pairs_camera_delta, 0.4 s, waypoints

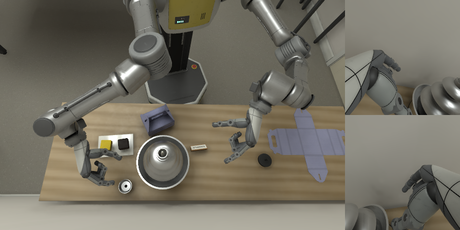R -197 186 623, 77 37 52, -23 92 -31, 43, tips 12 10 134, 16 91 135, 7 47 80, -11 44 71. L 159 88 597, -79 38 48, -27 -92 29, 73, tips 9 10 133, 16 -112 134, 7 -47 80, -11 -44 72. Camera 845, 4 -36 -93

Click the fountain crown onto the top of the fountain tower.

R: position x=-54 y=+63 z=+97 rotation rx=-0.6 ry=+5.6 rz=+14.4 grip=+1 thumb thumb_x=+0 thumb_y=+0 thumb_z=+0 middle middle_x=+0 middle_y=+0 middle_z=-1 ring ring_x=+0 ring_y=+0 ring_z=+0 | L: position x=+0 y=+0 z=+0 grip=-1 thumb thumb_x=+0 thumb_y=+0 thumb_z=+0 index index_x=+0 index_y=+0 index_z=+0 middle middle_x=+0 middle_y=+0 middle_z=+0 ring ring_x=+0 ring_y=+0 ring_z=-1
